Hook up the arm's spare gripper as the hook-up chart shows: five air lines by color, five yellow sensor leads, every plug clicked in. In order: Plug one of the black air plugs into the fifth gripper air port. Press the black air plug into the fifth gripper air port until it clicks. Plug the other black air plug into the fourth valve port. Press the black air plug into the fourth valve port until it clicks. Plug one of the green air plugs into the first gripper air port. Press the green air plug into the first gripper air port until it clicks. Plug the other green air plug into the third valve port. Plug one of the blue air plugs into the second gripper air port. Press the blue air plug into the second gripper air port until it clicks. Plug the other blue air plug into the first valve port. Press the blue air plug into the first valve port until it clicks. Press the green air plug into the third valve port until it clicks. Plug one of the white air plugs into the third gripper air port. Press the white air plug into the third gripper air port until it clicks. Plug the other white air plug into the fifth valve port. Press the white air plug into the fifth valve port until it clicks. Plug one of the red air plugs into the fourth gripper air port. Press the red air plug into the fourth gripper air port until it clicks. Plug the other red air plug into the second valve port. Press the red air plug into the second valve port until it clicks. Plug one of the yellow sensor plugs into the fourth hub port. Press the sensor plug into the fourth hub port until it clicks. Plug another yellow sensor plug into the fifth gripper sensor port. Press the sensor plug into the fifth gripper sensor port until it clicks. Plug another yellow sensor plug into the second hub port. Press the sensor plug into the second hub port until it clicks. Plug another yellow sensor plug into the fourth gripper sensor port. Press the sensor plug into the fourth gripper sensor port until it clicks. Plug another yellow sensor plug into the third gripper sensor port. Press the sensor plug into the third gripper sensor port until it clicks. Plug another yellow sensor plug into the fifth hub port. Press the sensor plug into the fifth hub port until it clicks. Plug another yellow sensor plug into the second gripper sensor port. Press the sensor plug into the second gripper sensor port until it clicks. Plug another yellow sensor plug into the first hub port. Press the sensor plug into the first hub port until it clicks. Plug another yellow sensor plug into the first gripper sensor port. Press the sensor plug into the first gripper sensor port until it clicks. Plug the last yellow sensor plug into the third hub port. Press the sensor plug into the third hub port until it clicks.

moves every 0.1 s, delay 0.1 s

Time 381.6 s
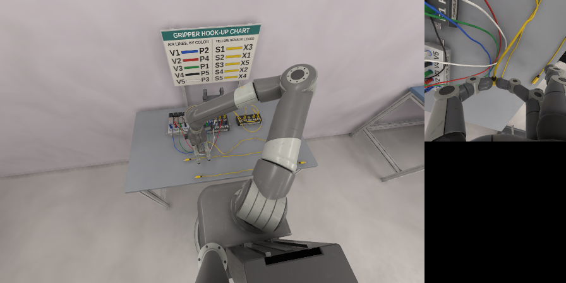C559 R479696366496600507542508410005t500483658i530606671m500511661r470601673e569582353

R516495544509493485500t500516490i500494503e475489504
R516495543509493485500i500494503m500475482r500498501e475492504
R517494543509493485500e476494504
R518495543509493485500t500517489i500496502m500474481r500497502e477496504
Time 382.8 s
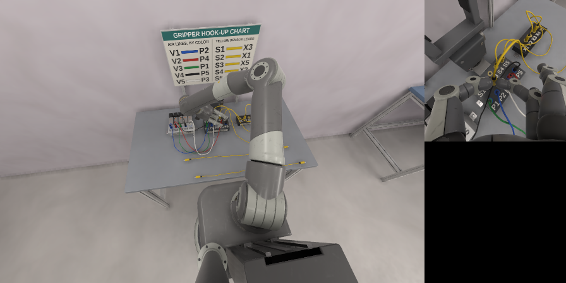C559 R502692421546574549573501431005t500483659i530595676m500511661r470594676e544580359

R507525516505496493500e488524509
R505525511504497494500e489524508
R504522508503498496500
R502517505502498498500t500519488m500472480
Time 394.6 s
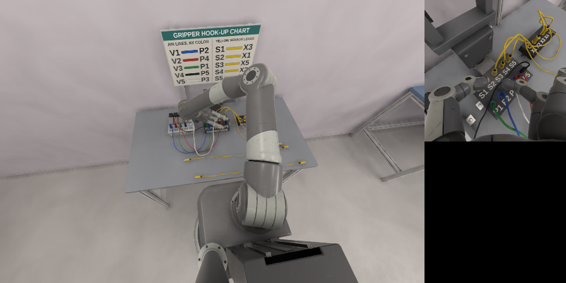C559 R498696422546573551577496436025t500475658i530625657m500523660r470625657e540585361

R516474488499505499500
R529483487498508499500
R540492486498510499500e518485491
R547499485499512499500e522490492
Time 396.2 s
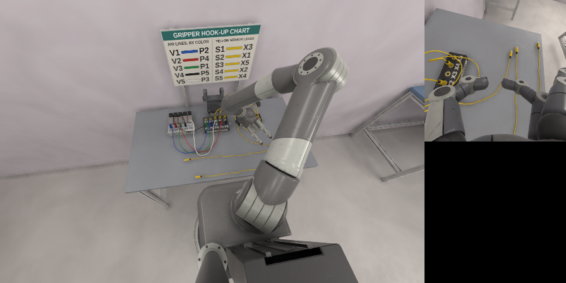C559 R569687394567573510526490404024t500475658i530625657m500523660r470625657e574564341

R545510485499511500500e520505491
R539516487499509499500e517511496
R533522489499507499500e516516500
R527529491499506499500e515521504
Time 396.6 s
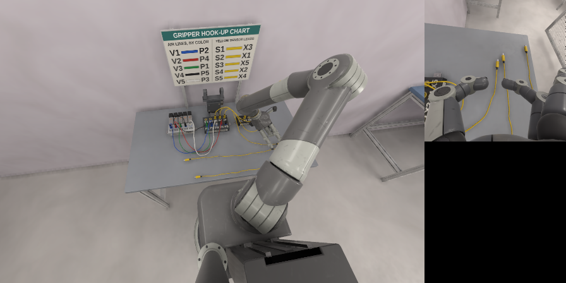C559 R592692386568573496507487401024t500475658i530625657m500523660r470625657e583566337

R523534492500504499500e513526507
R519534493500503500500e512526506
R517530494500503500500e510523505
R513523495500502500500e507518504
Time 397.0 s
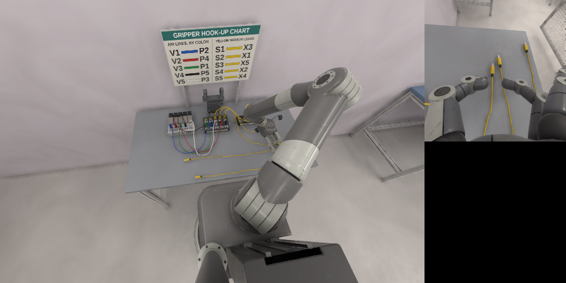C559 R603706382568572490500486401024t500475658i530625657m500523660r470625657e589577339

R508516497500501500500e505512502
R504509498e504507500
hold
R500500500
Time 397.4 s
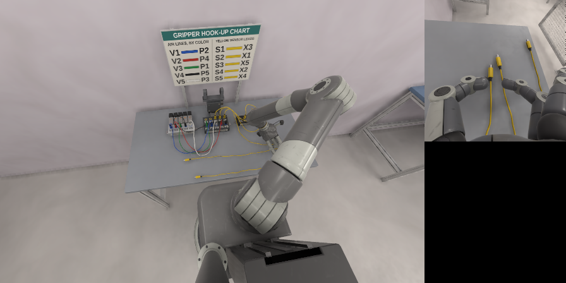C559 R607714381568572488497486401024t500475658i530625657m500523660r470625657e592583341

hold
hold
R502502500
R505504501500499500500
R509507501500497500500
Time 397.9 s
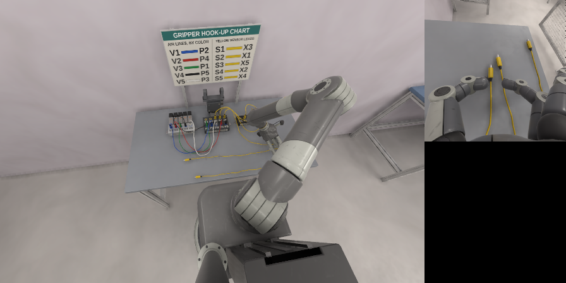C559 R608714381568572488498486401024t500475658i530625657m500523660r470625657e592583341

R510509501500497500500
R509511501501497500500
R508513501
R505512500500499500500
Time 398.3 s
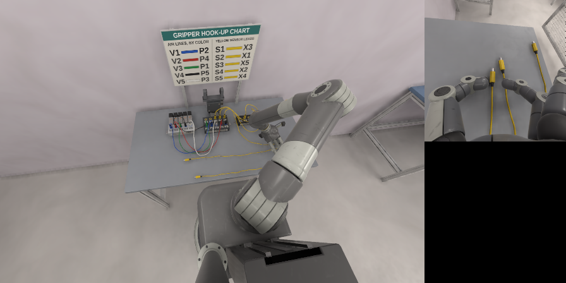C559 R612718381569572491502486401024t500475658i530625657m500523660r470625657e594586340

R501511500e505510500
R499509500e504509500
R500508500
R500506501500499500500
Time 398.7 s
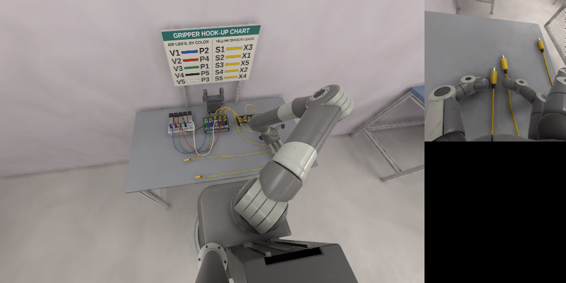C559 R613723381569572492502486401024t500475658i530625657m500523660r470625657e595591341

R500504500
hold
hold
Rt500504501m500495500
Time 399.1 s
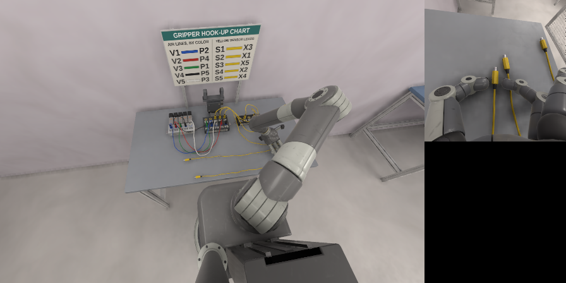C559 R613724382569572493503487401024t500476657i530625657m500523660r470625657e595592341

hold
Rm500495500
Rt500503501m500495500
Rt500503500m500495500
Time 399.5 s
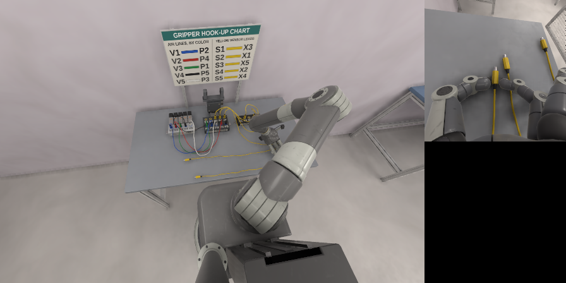C559 R613725382569572493503487401015t500479657i530625657m500518660r470625657e595592341

Rt500503500m500495500
Rt500503500m500495500
Rt500504500m500495500
Rm500501500
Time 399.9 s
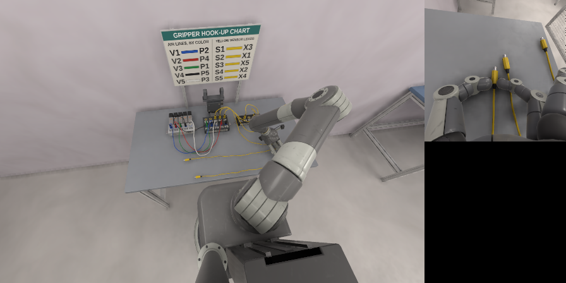C559 R613725382569572493503487401007t500482657i530625657m500513660r470625657e595592341

Rt500504497i500498501m500491494r500497503
Rt500510493i500495504m500481487r500493506
Rt500515490i500493506m500473481r500493506
Ri500492506r500492506
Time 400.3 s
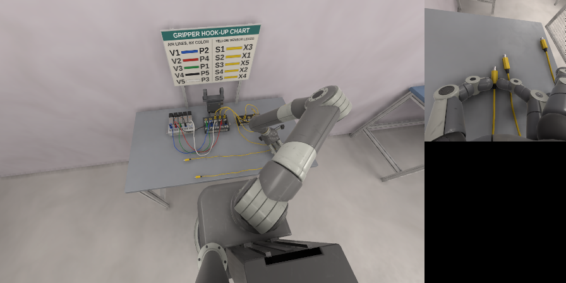C559 R613725382569572492503486401006t500483657i530621660m500512660r470621660e595592341

Rt500516490i500492506m500473482r500492506
Ri500492506r500492506
Ri500492505r500492506
R500500500i500492505
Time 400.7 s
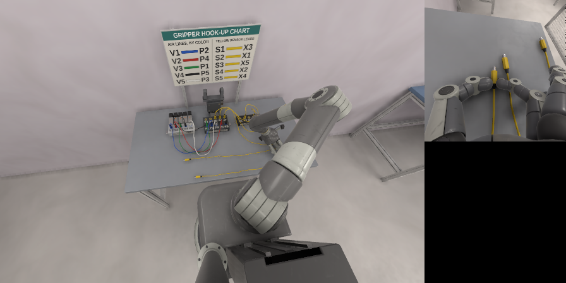C559 R613725382569572492503486401005t500483658i530612667m500511660r470617663e595592341

R500498500i500492505r500492506
R500493501501500501500t500517489i500492505r500492506
R499486502502501502500i500492505r500492505
R498479504502502504500t500515490m500475483r500492505
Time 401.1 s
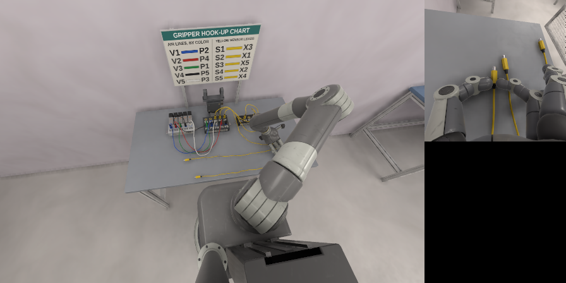C559 R613722382568573492503486401005t500483658i530602673m500511660r470611668e595591341

R497473507502502508500t500512492i500495502m500480487r500492505e510477481
R496468511503503512500t500509495i500496502m500485491r500492505e515475474
R495466514503504515500t500510494i500498501m500483490r500494503e515475471
R493466517503504518500t500512493i500498501m500481488r500498501e515480471
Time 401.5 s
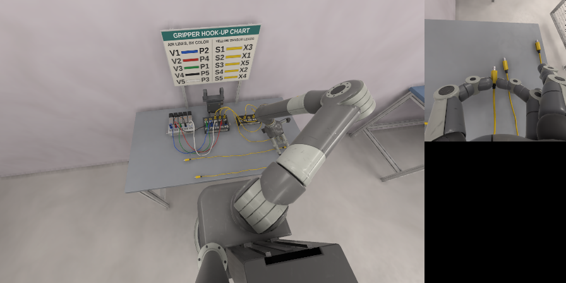C559 R611712385559580492501490401005t500483658i530596676m500511660r470603673e599581333

R493468518503505519500t500514491i500499500m500478485e515486472
R493473519504505518500t500515490i500500499m500476483r500499500e515494476
R492480521504504518500t500517489i500500499m500474481r500499500
R490488523504504519500
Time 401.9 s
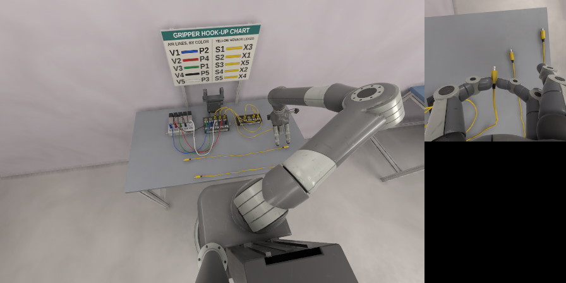C559 R607697394532595494496495400005t500483658i530595676m500511660r470599675e605574322

R490494525504505519500t500518489i500499500m500472481r500498501
R490497525504505519500r500497501
R489498525504505519500
R489498524504504518500e514531498
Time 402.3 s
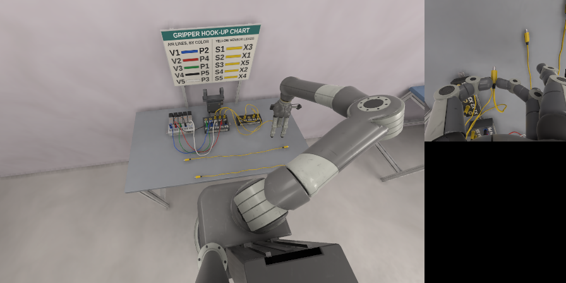C559 R601694405504600498490498401005t500483658i530594676m500511661r470596676e611581318

R490499524504504518500t500518488r500499500e512532499
R490499524505505518500
R489499524505505518500
R489499524504504518500e505536504
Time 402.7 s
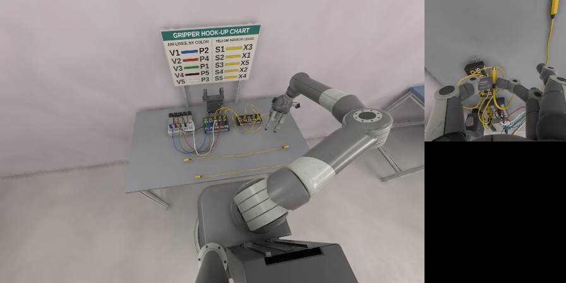C559 R596693416476597505483501402005t500483659i530594676m500511661r470595676e615594319

R489499525504504518500e505548504
R489500525504505518500e502551505
R489500524504505518500
R488501523505505518500e494547509
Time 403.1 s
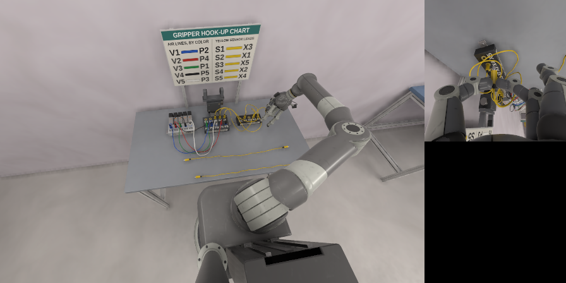C559 R590692427451586512476500403005t500483659i530594676m500511661r470595676e617612321

R490504520504505517500e491548507
R493513515503504515500e488542507
R495519511503503512500t500517489m500474482r500499501e487538507
R496524506503503509500t500518488m500474481e489536504
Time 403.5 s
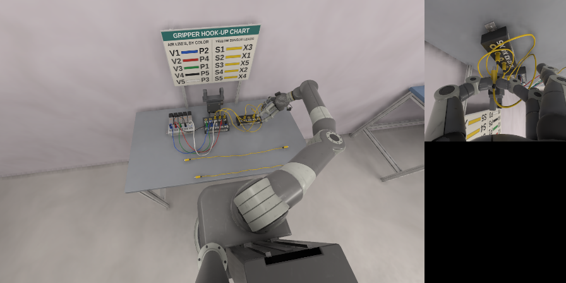C559 R586696435433571519471498404005t500483659i530594676m500511661r470595676e612631326

R499525502502502507500t500519488m500471479e488530501
R500522500501502505500t500518489m500473481e490524502
R500516500501501503500t500515491i500497502m500478485r500497501e493516501
R500509500t500511494i500495502m500483490r500496501e496509500
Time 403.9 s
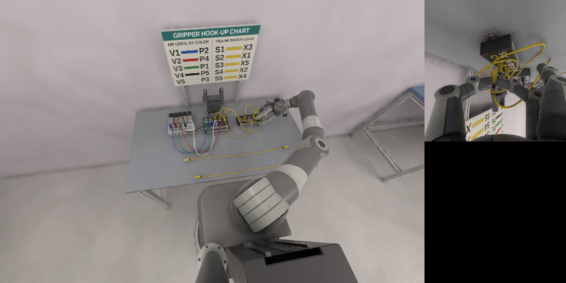C559 R585706436426563523468497405005t500483659i530594676m500511661r470594677e607645327

Rt500510494i500498501m500484491r500497501e498504500
R499500500500501500500i500501500r500501500
Ri500503499r500503499
hold
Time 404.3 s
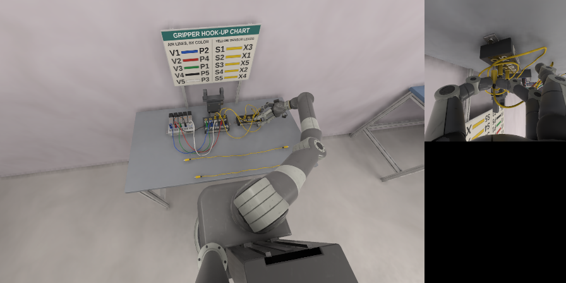C559 R585707436426563524467497406005t500483659i530592677m500511661r470592678e606648327

hold
hold
R498499500
R496499500
R494499500499500500500
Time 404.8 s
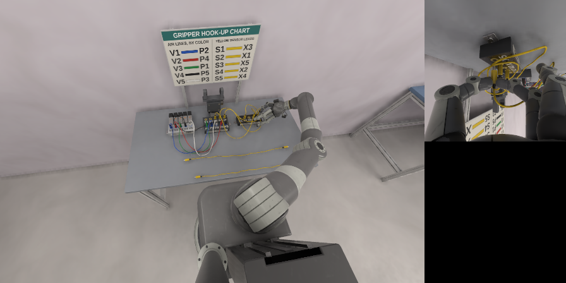C559 R585707436426563524467497406005t500483659i530593677m500511661r470594677e606648327

R493499500
R494501500499500501500
R497505500
R499507500
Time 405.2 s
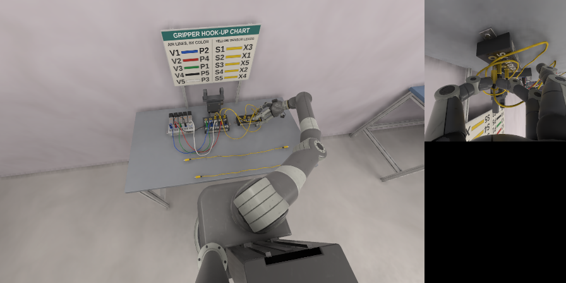C559 R582707436426563523467496406005t500483659i530593677m500511661r470594677e606648327

R500507500
R501505500
R502503500
R504501500
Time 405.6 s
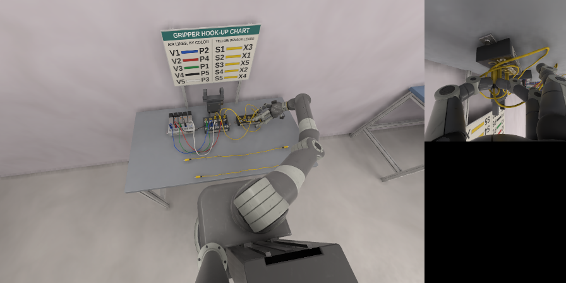C559 R582710436425562523467496406005t500483659i530593677m500511661r470594677e605649328

R507500500
R509500499
R510500499
R510499499
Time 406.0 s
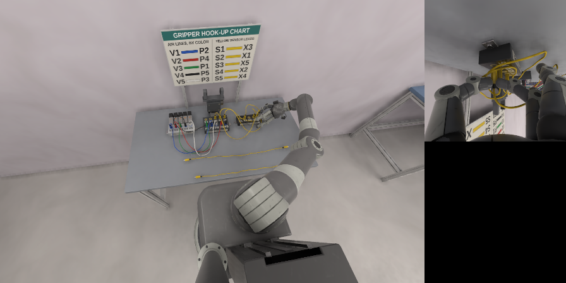C559 R586710436425562523467496406005t500483659i530593677m500511661r470594677e604648329

R510499499
R511500499
R513500498
R514500497
